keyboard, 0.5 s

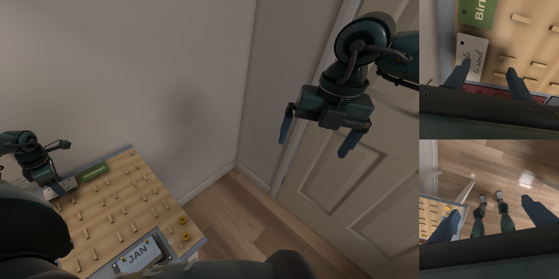R 219 293 299, 0 100 0, 94 0 -35, 110. L -512 571 378, 1 100 0, 65 -1 -76, 65. Base. Head 20 43. Camera 628, 0 68 73, 100 0 0

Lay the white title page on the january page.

L> a27 f3 w17
